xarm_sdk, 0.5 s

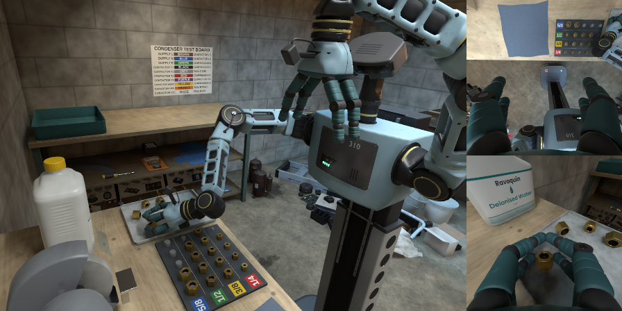R 644 -262 46, 64 -64 -43, -71 -71 0, 0, tips 19 -4 131, 19 9 131, -19 22 131, -19 -22 131. L 443 158 452, 0 0 -100, 0 -100 0, 112, tips 19 66 131, 19 -66 131, -19 -66 131, -19 66 131. Base. Camera 819 489 581, -49 -78 -38, -86 52 5
right.set_servo_cartesian([643.9, -262.1, 45.9, 179.7, -64.8, -44.6])
right.set_gripper_position(0)
right.move_thumb(18.6, -4.0, 130.9)
right.move_index(18.6, 8.9, 130.7)
right.move_middle(-18.6, 21.7, 130.9)
right.move_ring(-18.6, -22.0, 131.0)
left.set_servo_cartesian([443.0, 158.1, 452.1, -180.0, 0.1, 0.0])
left.set_gripper_position(850)
left.move_thumb(18.6, 66.1, 131.0)
left.move_index(18.6, -66.1, 131.0)
left.move_middle(-18.6, -66.1, 131.0)
left.move_ring(-18.6, 66.1, 131.0)
base.move(0.0, 0.0, 0.0)

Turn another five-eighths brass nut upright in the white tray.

right.set_servo_cartesian([644.7, -263.0, 54.3, 179.7, -63.7, -43.7])
right.set_gripper_position(320)
right.move_thumb(18.6, -30.2, 131.2)
right.move_index(18.6, 30.3, 131.5)
right.move_middle(-18.6, 27.7, 130.9)
right.move_ring(-18.6, -28.0, 131.0)
left.set_servo_cartesian([442.8, 158.2, 452.1, -180.0, 0.1, 0.0])
base.move(-0.1, 0.0, 0.0)
